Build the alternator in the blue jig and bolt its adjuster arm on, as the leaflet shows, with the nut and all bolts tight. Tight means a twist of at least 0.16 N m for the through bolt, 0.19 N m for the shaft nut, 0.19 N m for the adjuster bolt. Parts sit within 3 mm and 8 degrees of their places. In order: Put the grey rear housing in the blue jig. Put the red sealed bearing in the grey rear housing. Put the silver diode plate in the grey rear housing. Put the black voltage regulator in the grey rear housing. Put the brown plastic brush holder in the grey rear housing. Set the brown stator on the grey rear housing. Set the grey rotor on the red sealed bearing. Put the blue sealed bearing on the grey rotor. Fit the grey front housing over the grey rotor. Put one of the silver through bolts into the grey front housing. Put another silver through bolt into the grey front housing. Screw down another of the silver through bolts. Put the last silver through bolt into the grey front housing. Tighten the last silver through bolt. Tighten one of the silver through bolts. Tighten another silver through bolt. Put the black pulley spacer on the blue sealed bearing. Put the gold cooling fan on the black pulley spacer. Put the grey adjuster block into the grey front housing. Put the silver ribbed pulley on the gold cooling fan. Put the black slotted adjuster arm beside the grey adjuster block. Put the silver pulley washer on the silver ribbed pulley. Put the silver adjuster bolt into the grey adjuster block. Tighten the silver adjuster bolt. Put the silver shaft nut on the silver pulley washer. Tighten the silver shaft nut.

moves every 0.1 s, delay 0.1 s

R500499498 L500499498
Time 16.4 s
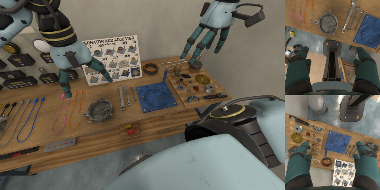C551 R552545331500600500414500449112t519434631i519566631m481566631r481434631e600505273 L456558308500600500586500551112t519566631i519434631m481434631r481566631e407533257 E469552

R500496498 L500497498
R500489498e499490501 L499490498e501491500
R499481498e499482501 L499481499e500482500
R499476498e500475501 L499475499e500476500
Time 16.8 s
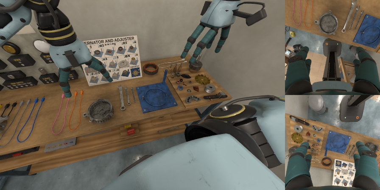C551 R553544331500600500414500449112t519434631i519566631m481566631r481434631e600506273 L456558308500600500586500551112t519566631i519434631m481434631r481566631e408534257 E469552

R499477498e500475501 L500476498e500476500
R500483498e500481501 L500483498e500483500
Re500490501
hold
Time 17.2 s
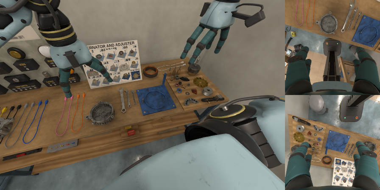C551 R552545331500600500414500449112t519434631i519566631m481566631r481434631e600506273 L456558308500600500586500551112t519566631i519434631m481434631r481566631e408534258 E469552

hold
hold
hold
B500499499
B502493494
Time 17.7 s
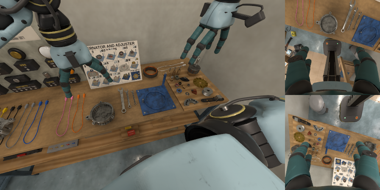C551 R553545331500600500414500449112t519434631i519566631m481566631r481434631e600505273 L456558308500600500586500551112t519566631i519434631m481434631r481566631e408533258 E469552

R500499499 B505482486
B508470476
B510461468
B512453461
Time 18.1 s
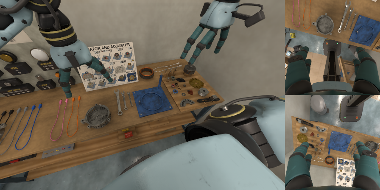C551 R553544332501600500414501449112t519434631i519566631m481566631r481434631e602505275 L457558309501600500586499551112t519566631i519434631m481434631r481566631e410534259 E469552

B513448457
B514446456
B513447457
B512451460
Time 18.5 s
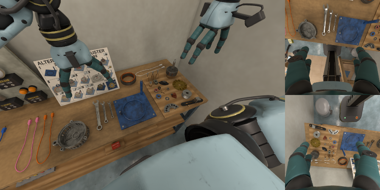C551 R553545331500600500414500449112t519434631i519566631m481566631r481434631e600505273 L456558308500600500586500551112t519566631i519434631m481434631r481566631e407533257 E469552

B510458466
B509467473
B506478482
B503490491
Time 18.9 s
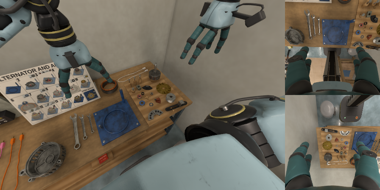C551 R552545331500600500414499449112t519434631i519566631m481566631r481434631e598505272 L456558308499600500586501551112t519566631i519434631m481434631r481566631e406533256 E469552

hold
hold
hold
hold
